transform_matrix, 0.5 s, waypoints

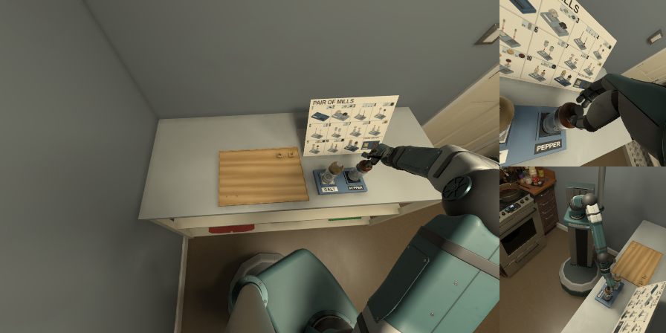R 614 339 182, 1 0 -100, 86 51 0, 28, tips 15 25 124, 24 69 125, 7 68 125. Base. Head 62 62. Camera -30 230 885, 22 42 -88, 88 -47 0
matrix: -0.506 0.862 0.005 0.614 0.862 0.506 -0.001 0.339 -0.004 0.004 -1.000 0.182; gripper: 0.028; thumb: 0.015 0.025 0.124; index: 0.024 0.069 0.125; middle: 0.007 0.068 0.125
base: 0.000 0.000 0.000
head: 1.083 1.081

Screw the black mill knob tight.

matrix: -0.772 0.588 0.241 0.612 0.560 0.809 -0.180 0.341 -0.301 -0.004 -0.954 0.181; gripper: 0.029; thumb: 0.015 0.026 0.124
